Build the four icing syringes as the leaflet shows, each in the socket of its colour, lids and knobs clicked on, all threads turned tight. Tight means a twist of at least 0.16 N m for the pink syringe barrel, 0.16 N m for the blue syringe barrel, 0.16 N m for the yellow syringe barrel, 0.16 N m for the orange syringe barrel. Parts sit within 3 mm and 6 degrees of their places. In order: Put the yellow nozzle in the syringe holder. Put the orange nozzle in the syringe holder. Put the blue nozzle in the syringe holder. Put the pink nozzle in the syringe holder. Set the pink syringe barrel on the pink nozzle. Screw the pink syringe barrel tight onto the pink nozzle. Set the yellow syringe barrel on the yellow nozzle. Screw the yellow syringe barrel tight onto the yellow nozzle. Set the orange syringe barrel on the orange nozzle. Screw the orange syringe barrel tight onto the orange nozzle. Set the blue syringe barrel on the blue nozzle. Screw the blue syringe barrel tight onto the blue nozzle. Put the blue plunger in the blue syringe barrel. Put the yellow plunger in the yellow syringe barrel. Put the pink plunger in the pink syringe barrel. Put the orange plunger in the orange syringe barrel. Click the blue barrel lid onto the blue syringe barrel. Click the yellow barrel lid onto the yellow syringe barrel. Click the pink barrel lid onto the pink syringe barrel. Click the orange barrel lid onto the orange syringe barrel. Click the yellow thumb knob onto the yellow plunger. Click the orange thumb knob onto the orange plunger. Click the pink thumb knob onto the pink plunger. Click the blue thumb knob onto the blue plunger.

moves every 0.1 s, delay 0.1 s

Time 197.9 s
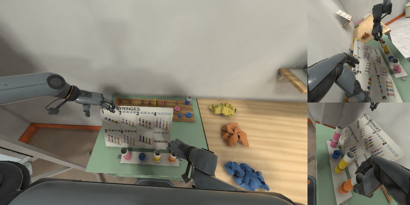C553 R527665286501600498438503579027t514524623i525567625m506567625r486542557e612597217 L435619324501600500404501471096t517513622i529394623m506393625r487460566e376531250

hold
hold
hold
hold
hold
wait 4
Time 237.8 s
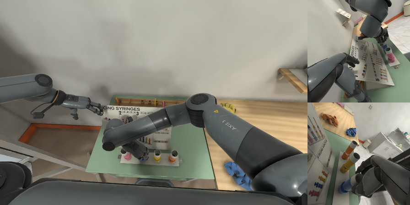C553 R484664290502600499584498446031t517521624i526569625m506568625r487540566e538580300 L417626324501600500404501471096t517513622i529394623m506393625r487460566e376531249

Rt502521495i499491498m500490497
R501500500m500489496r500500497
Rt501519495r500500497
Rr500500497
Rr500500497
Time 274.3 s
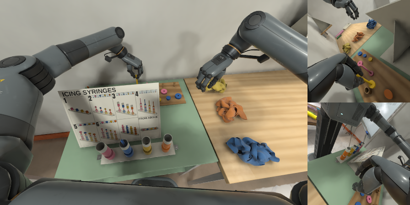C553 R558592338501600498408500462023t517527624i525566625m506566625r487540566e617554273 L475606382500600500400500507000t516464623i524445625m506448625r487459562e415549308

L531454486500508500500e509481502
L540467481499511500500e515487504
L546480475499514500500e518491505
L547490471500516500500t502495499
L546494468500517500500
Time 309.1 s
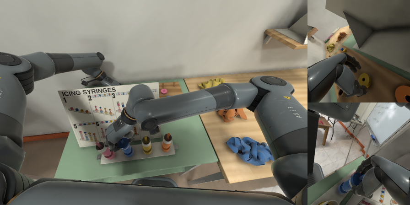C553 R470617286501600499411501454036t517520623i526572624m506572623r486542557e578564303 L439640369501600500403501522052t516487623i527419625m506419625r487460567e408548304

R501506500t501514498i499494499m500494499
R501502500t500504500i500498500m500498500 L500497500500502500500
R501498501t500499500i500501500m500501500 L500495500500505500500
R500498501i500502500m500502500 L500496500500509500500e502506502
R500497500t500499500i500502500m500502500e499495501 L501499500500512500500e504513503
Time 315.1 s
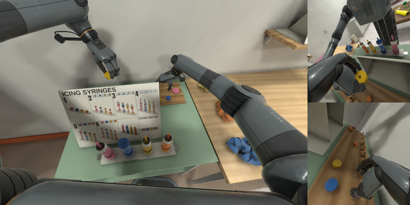C553 R518643386501600498402501522052t517513624i527581624m506581625r487540566e568573303 L451580350501600500417500556035t516480623i526428625m506428624r486457556e396525288

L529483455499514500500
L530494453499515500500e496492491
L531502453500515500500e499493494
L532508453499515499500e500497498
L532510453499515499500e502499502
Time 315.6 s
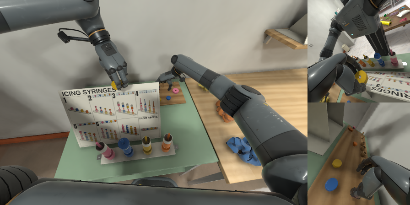C553 R518643386501600498402501522052t517513624i527581624m506581625r487540566e568573304 L467577324500600500436500576035t516480623i526428625m506428624r486457556e394521284

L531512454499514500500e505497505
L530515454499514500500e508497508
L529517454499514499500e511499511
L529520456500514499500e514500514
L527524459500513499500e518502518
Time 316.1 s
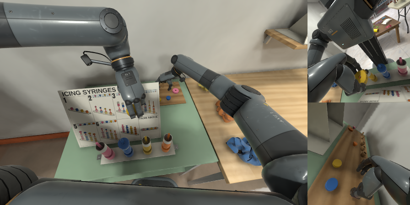C553 R518643386501600498402501522052t517513624i527581624m506581625r487540566e568573304 L483586299500600500458500591035t516480623i526428625m506428624r486457556e399520289

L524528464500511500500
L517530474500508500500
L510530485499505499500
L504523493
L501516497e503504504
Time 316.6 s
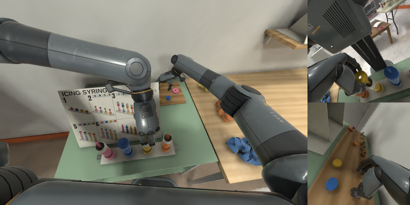C553 R518643386501600498402501522052t517513624i527581624m506581625r487540566e568573303 L491602287500600499471501596035t516480623i526428625m506428624r486457556e407525298

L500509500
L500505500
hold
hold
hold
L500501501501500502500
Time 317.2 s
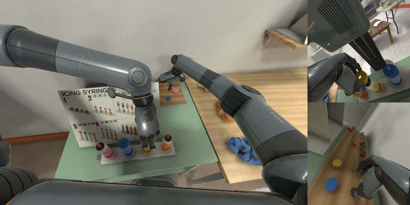C553 R518643386501600498402501522052t517513624i527581624m506581625r487540566e568573303 L491604287500600499470500596035t516480623i526428625m506428624r486457556e407525299

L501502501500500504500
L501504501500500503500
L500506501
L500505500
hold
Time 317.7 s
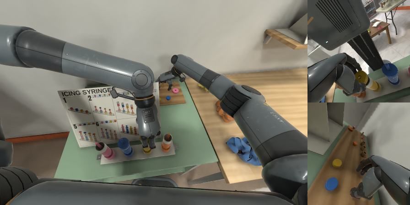C553 R518643386501600498402501522052t517513624i527581624m506581625r487540566e568573303 L491606287496600500471499596035t516480623i526428625m506428624r486457556e410526300

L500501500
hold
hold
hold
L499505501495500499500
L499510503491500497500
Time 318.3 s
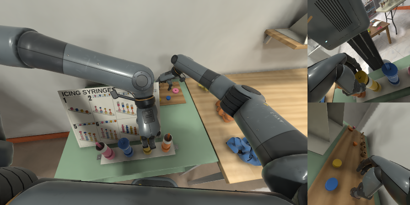C553 R518643386501600498402501522052t517513624i527581624m506581625r487540566e568573304 L491607288496600499471500596035t516480623i526428625m506428624r486457556e409527301

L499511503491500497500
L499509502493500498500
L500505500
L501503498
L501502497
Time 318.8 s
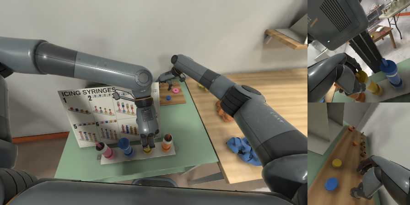C553 R518643386501600498402501522052t517513624i527581624m506581625r487540566e568573303 L491611288500599487471513595035t516480623i526428625m506428624r486457556e409533302

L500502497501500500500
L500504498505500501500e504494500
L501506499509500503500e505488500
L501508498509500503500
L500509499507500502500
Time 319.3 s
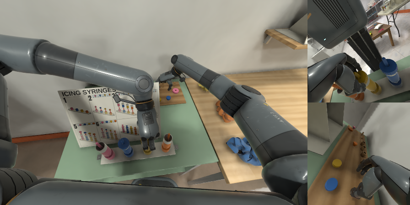C553 R518643386501600498402501522052t517513624i527581624m506581625r487540566e568573303 L491614287497600496470503595035t516480623i526428625m506428624r486457556e411530303

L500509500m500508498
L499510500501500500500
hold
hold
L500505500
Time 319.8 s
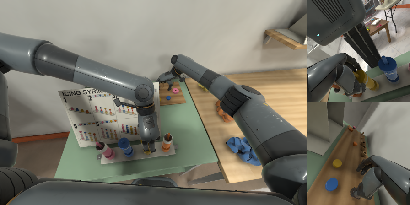C553 R518643386501600498402501522052t517513624i527581624m506581625r487540566e568573304 L491616288496600500470499596036t516480623i526428624m506429624r486457556e411530303

hold
R500499500 L499504500t502485497i499507498m500506499
R501495501500501500500 L499500500t501495500i500503500m500502500
R503491501 L500496500t500501500i500499500m500499500
R511488501500503500500e516493498 L500496500t500501500i500499500m500499500
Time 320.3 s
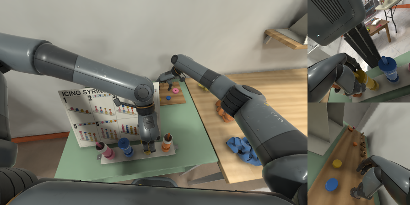C553 R518641386501600498403501522052t517513624i527581624m506581625r487540566e570573303 L491615287496600500470499596037t516482624i526427625m506428624r486457556e411530303

R522489501500505500500e523493495 L500496500t500501500i500498500m500498500
R532493502500508500500e526496493 L500492500t500502500i500498500m500498500
R537499502500509500500e526499491 L500486500t500504500i500496500m500495500r500501502
R534505502500508500500e520501492 L499476501t500503500r500501505e495487493
R526509502500506500500 L496466504500498500500r500502507e491483488
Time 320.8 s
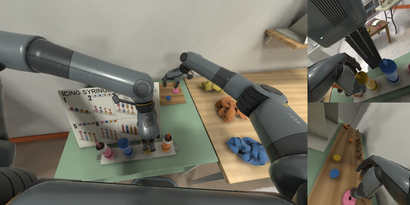C553 R534639387501600498407502536052t517513624i527581624m506581625r487540566e582571300 L491608288496600500470499596047t516486624i526422624m506423624r487458558e409526300

R515510501500504500500 L488457511500495500500i500499500r500502506e483483481
R506510500 L479455519500492500500m500499500r500501505e475486474
R501507500 L471459527500489500500t501500500e473490471
R499503500 L466466533499487500500r500500502e473495471
L463473537500485499500e475499472
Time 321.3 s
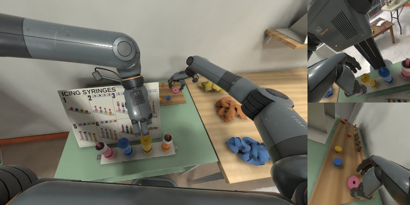C553 R539643388501600498408502539052t517513624i527581624m506581625r487540566e583572299 L481588297497600501458498591048t517486624i526422624m506421624r487460566e396519287

R500501500 L461479539500484499500e479502475
L459484540500484500500
L459488540500484500500
L459490541500484500500
L458491541500484500500
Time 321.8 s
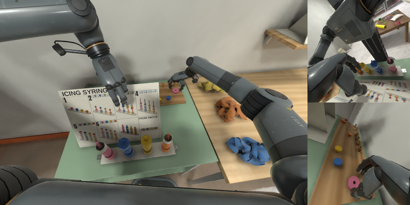C553 R539643388501600498408502539052t517513624i527581624m506581625r487540566e583573299 L458577321500600500431500572048t517486624i526422624m506421624r487460566e387522276

L459492540500484500500
L460494539500484500500e500499499
L465496534501486501500e502498502
L472498528501489501500e501502503
L481502519500492500500
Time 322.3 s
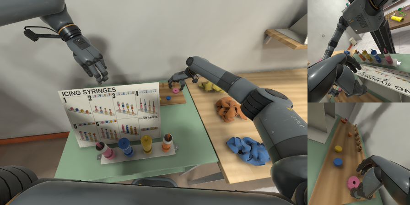C553 R539643388501600498408502539052t517513624i527581624m506581625r487540566e583573299 L438574340501600500414501551048t517486624i526422624m506421624r487460566e387523275

L488505512500495500500
L495504506
hold
hold
hold
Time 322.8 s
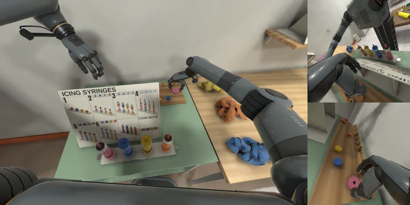C553 R539643388501600498408502539052t517513624i527581624m506581625r487540566e583573299 L435576343501600500412501547048t517486624i526422624m506421624r487460566e387524277

R500503500 L496501502500499500500t500501500i500497500m500498500
R500506500 L490504505
R500509500 L483512509500498500500i500498500
R500510500 L478521512501497500500t500501500
R500509500 L473531515500497500500
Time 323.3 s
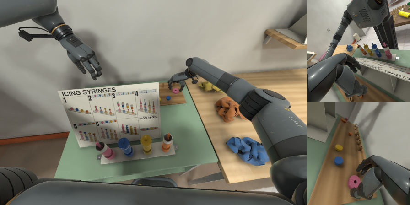C553 R539646388501600498408502539052t517513624i527581624m506581625r487540566e581574299 L429581347501600500410501544051t517487624i527419624m506419624r487460566e387526278

R500506500t500503500i500497500m500497500 L471540516500497500500
R500504500t500506500i500495500m500495500 L475549514500497501500e503515511
R500503500m500495500 L481555510501497501500e504515513
Rt500504500i500496500m500495500 L488558507e505517514
Rt500504500i500496500m500495500 L492559505501499500500
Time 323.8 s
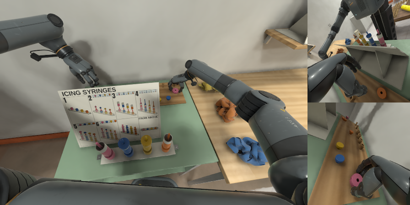C553 R539648388501600498408502539042t517518624i526576624m506576625r487540566e580575299 L417604354501600500408501540052t517487624i527419624m506419624r487460566e389534285

Ri500496500m500495500 L494558503
Rt500499500i500496500m500500499 L496555502
Rt500503499i500499500m500498499 L498546501e508519512
Rt501512498i500497499m500494498r500500498 L499537500
Rt501519496i500494499m500491498r500500497 L500525500
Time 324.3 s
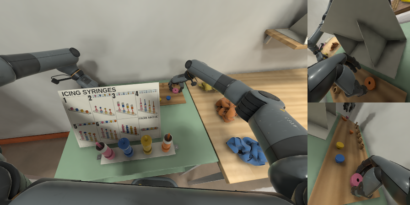C553 R539649388501600498408502539039t517518624i526573624m506573624r487540566e580575299 L415633355501600500408501539052t517487624i527419624m506419624r487460566e393547292

Rt501514497i500495499m500493498r500500497 L500516499
R500494499i500494499m500492498r500500497 L500509500
R500486500t501513498r500500497 L500505500
R500474500t501514498r500500497
R499464498r500500497
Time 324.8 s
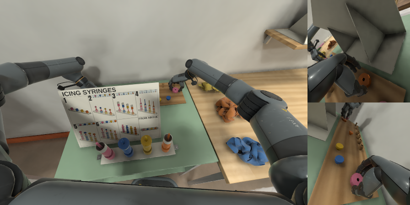C553 R539643388501600498408502539036t517520623i526573624m506573624r487540561e583573299 L415640356501600501408501539052t517487624i527419624m506419624r487460566e394550293

R498452497t501515497i500493499
R496443496r500501498e518475497
R494439493t501517497m500491498r500501498e516472499
R491439489499499500500t501519496i499492498m500490497e514472497
R487440485499498500500t502519496i499491498r500501499
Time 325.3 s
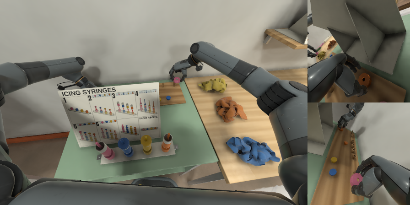C553 R537616385501600499408502539036t517520623i526573624m506573625r487541558e592560297 L415640356501600501408501539052t517487624i527419624m506419624r487460566e394550293

R484442481500498501500
R480446476500497501500r500501499
R475452471499497500500
R469460465499497500500e506479496
R465467460499496500500
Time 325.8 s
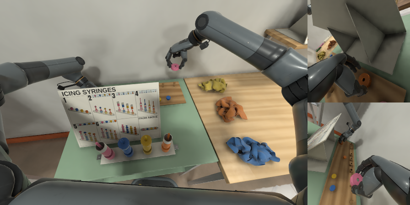C553 R523585371501600499406502534036t517520624i526572624m506573624r486542556e597548294 L415640356501600501408501539052t517487624i527419624m506419624r487460566e394550293

R463477456499495500500
R461487454500495500500 L500500500
R460494453500496501500
R459499452499496501500
R459502452499495500500e493496505
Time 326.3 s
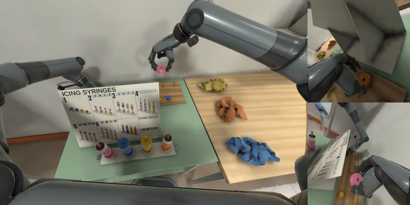C553 R504578349501600499404502528036t517520624i526572624m506573624r486542556e598545294 L415640356501600501408501539052t517487624i527419624m506419624r487460566e394550293

R459503452500495500500e490496507
R459502453500495500500e487497509
R460502453499495500500e483496511
R459502452499496501500e478498513
R459504452500496501500e474499514
